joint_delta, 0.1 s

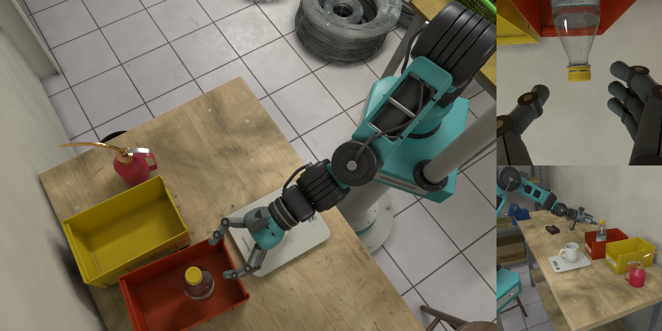R joints -67 32 102 15 -17 -79, 349 591 227, 56 71 -44, -78 62 0, 54, tips 0 -36 121, 19 34 123, 0 33 123, -19 33 123. Camera 279 720 984, 11 -38 -92, -94 -35 3

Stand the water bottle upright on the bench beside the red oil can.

R506528461494510493501t500500500i500500500m500500500
